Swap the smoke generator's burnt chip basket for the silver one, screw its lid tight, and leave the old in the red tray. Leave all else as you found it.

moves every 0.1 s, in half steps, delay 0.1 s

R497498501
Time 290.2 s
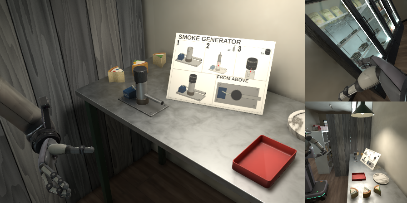C531 R457604362594503466466513407081t513490603i518589604m503590605r489590602e406543361

hold
Ri501500500r500491501
Rm501500500r500464495
Ri502500500m502500500r502447473
Rr502457456
Rr502481464
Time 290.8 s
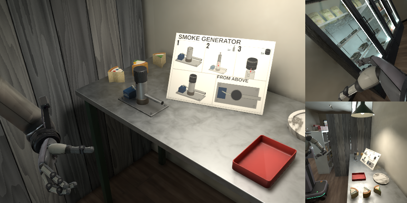C531 R457604362594503466466513407081t513490603i519589604m505590605r490543587e406543361

Rr501496482
Rr500499494
Rr500500495
R497494501
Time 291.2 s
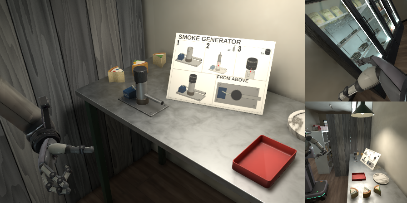C531 R457604362594503466466513407081t513489603i520589604m505590605r492533559e406543361

R497480501r500501498e500482500
R497460501e500464500
R497444501e499448497
R497436501e495442496
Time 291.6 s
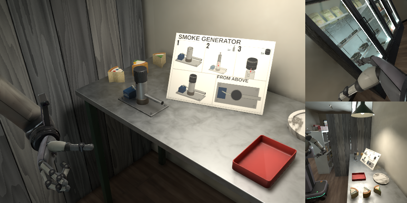C531 R457600362594503466466512407081t513489603i520589604m505590605r491534556e405538361

R498438499e497444497
R498448499e501448503
R498464499e508460508
hold
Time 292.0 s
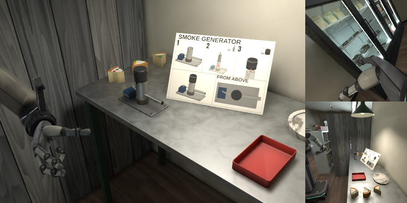C531 R457591362594503466466513407081t513489603i520589604m505590605r491534556e405529361

hold
hold
R497498501
hold
hold
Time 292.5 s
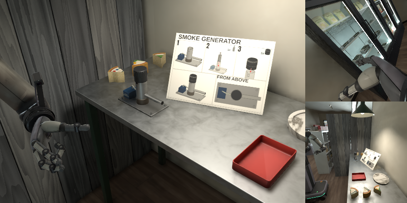C531 R457589362594503466466513407081t513489603i520589604m505590605r491534556e406528361

B502500500
B507501500
B516502500
B525503500
B533503500
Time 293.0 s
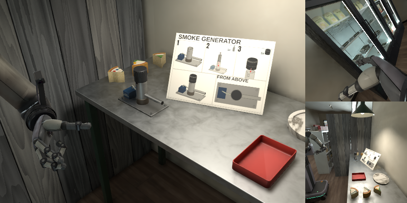C531 R458589365594503466466513407081t513489603i520589604m505590605r491534556e409528366

B540504500
B547505500
B553506499
B558506499
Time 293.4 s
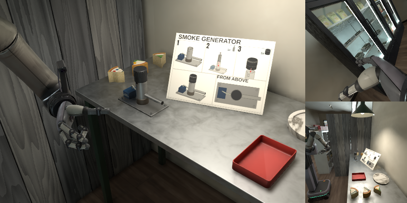C531 R469589381594503466466513407081t513489603i520589604m505590605r491534556e420528383

B563507500
B566507500
B569507500
B570507500
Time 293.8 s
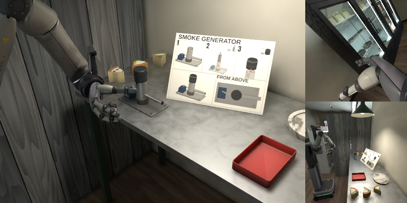C531 R483589404594503466466513407081t513489603i520589604m505590605r491534556e435528407

B571507499
B570507499
B568508500
B565508500
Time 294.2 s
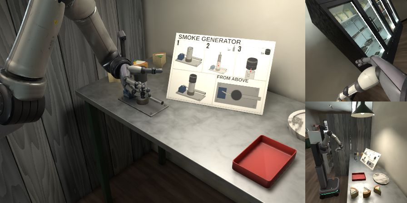C531 R500589430594503466466513407081t513489603i520589604m505590605r491534556e451528433

B562507500
B557506500
B552505500
B546504499
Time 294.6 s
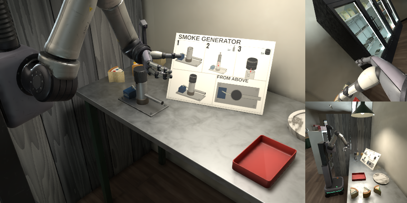C531 R514590453594503466466512407081t513489603i520589604m505590605r491534556e464528454

B539504499
B531504500
B523503500
B514501500
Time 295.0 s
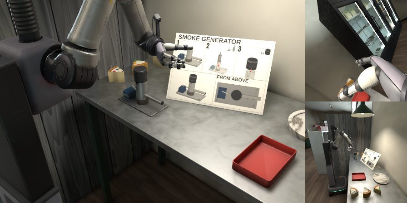C531 R522590466594503466466512407081t513489603i520589604m505590605r491534556e472528466

B506500500
hold
hold
hold
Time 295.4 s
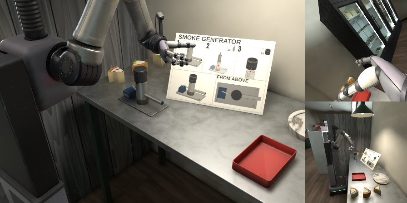C531 R523589468594503466466513407081t513489603i520589604m505590605r491534556e473528467

hold
hold
hold
hold
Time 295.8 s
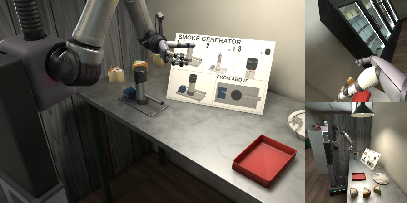C531 R524589468594503466466513407081t513489603i520589604m505590605r491534556e473528467

R487500514503504508500t500503501i500495501m500497500e487498510
R478504532506508518500t500505501i500494501m500495500e479496519
R466508553510512528500m500495500e474498526
R458510567513514536500t500504501i500499500m500499500e471500531
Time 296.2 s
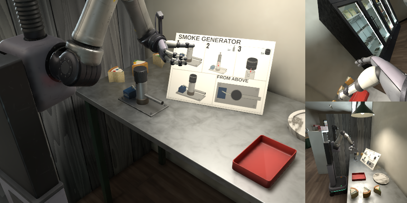C531 R522590470593509464463512408079t513493604i520584605m505586605r491534556e470528470

R453512574516516539500t500510502i500495501m500496501r500500499e484504528
R453514575518518540500t500502500i500499500m500498500r501500500e498508521
R453514574519518541500t500507501i500496501m500496500r500500499
R455514574521518542500t500514501i500493501m500493500r500500498
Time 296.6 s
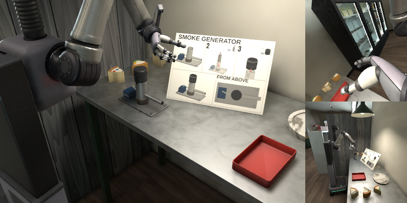C531 R514593482584533457451510413070t513499605i520581606m505583606r492534555e468529474

R455514574522518540500t500497499i500502499m500500499r499500500
R455514574522518540500m500503500r500500501
R454514572525518539500i500506499m500504500
R454514572525518539500t500495499
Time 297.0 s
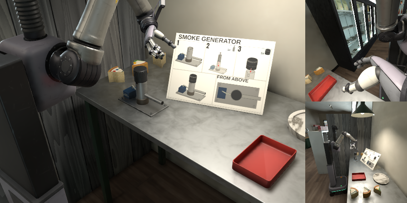C531 R506596495569557454440508420070t513499605i520581605m505582605r491534555e472532477

R454514572527518538500
R456516573528518536500e530528515
R457516571529518534500e533528514
R457516571529518534500
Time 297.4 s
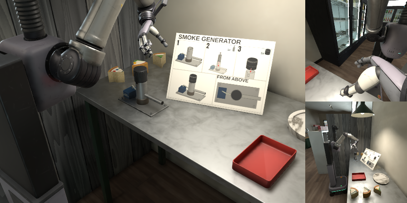C531 R498600507549577459431506428074t513496604i520583605m505582605r492534555e477537480

R455516570532518533500
R455516570532518531500
R457520566534518532500e533532503
R457524564535518530500e547542496
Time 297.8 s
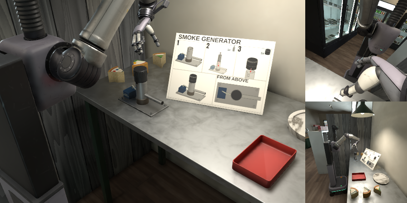C531 R490603519529591469423503437074t513496604i520583605m505582605r492534555e481541482

R460532559535520530500e559550490
R462540558534520528500e559554488
R461556555531518524500e558562492
R463568552529516519500e554568497
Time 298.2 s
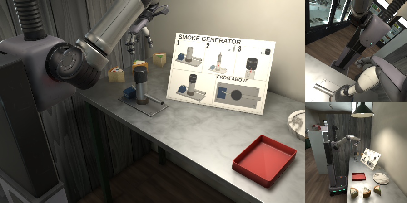C531 R482609530510598486416501446074t513496604i520583605m505582605r492534555e490550481

R469566541524512515500e545564497
R479552530518510510500e535554495
R487534516510506507500e524540495
R492518509507504505500e517528496
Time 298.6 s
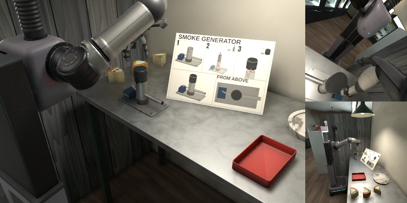C531 R478620537501600498412500452074t513496604i520583605m505582605r492534555e497560481

R494508504
hold
hold
hold
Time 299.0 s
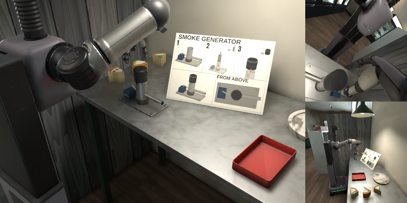C531 R477622538500600500412499453074t513496604i520583605m505582605r492534555e498562481

hold
hold
R496498498
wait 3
R505514498501500498500e509516499
R514530497e514528497
R516544498e516536498
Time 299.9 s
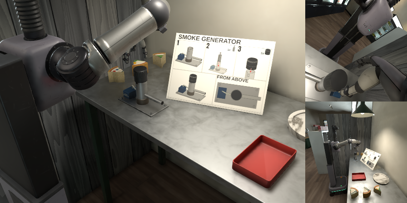C531 R477623538500600500412500453074t513496604i520583605m505582605r492534555e499564480

R512548498
R505546498
R501544498
R498544499
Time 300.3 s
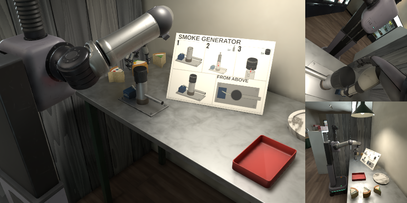C531 R480631538500600500412500453074t513496604i520583605m505582605r492534555e501568481

R497540501
R497528501
hold
hold
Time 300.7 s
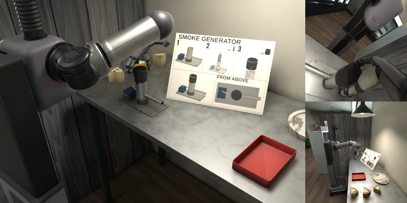C531 R480637538500600500412500453074t513496604i520583605m505582605r492534555e501571482

Rt500505500i500496500m500496500
R496498498t500506500i500495500m500495500
Ri500495500
Rt500505500i500496500m500495500
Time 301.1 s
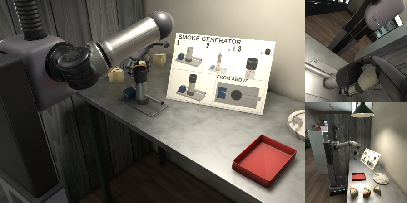C531 R480637538500600500412500453065t513501604i520578605m505579605r492534555e501571482

Rt500505500i500495500m500495500
Rt500505500i500495500m500495500
Rt499500500i500495500m500495500
Rt500499500i500495500m500495500
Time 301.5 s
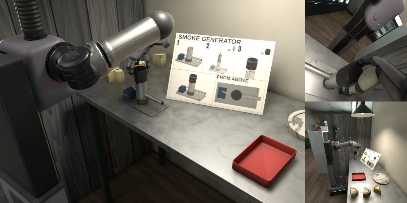C531 R480637538500600500412500453056t513504604i520573605m505573605r492534555e501571482

Ri501500500m500495500
Rt500511500i500497500m500497499
Rt501530496i499489499m500490497r500500498
Rt503545488i498479497m500482495
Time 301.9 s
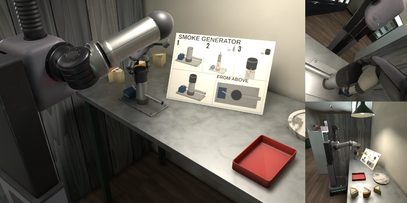C531 R480637538500600500412500453053t513504604i520571605m505570605r492534555e501571482

Rt504547485i498477496m500478494r500500497
Rt504547484i498475495m500476493
Rr500500498
Rr500500498
Rr500500498
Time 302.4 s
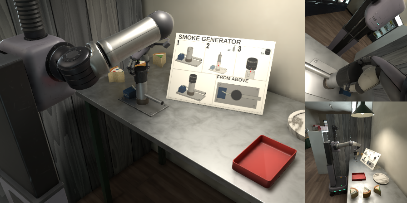C531 R480637538500600500412500453050t513507605i521570605m506570605r492534551e501571482

hold
Rt504547483m499476493r500500498
R496498498500488500500
R496498498500466500500
R496498498500438500500r500501498
R496498498500412500500
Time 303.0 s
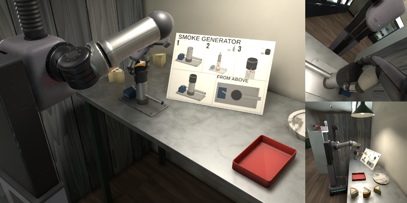C531 R480637538500600500417500445050t516507605i520570605m504569605r492534549e499571484

R497498497500396500500
R499498497500386500500t496547483i499474495m501478493r500501499
R499498497498384499500
R498498499499384497500
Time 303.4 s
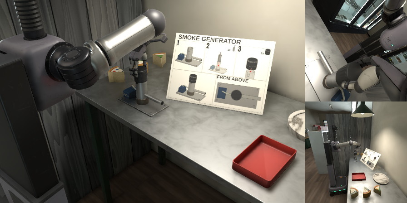C531 R480637538500600501461501408050t516507605i520570605m505570605r492535547e493571492

R497498501501386498500e465462520
R496498500500386500500
R496498500500386500500
R496498500500384500500
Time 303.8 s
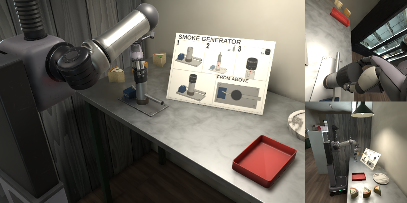C531 R480637537500600501527501404050t512507605i521570605m505570605r492536547e489565494

R497498501500384500500
R496498500500384500500
R496498500500386500500
R496498500500386500500
